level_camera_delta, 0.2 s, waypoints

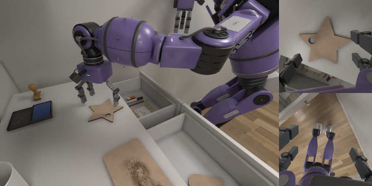R 243 131 829, 0 100 0, 27 0 96, 128. L -153 327 416, -1 100 0, -94 0 34, 120. Camera 1242, 0 57 82, 100 0 0

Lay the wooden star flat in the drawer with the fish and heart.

R500500500 L500530500500500500500
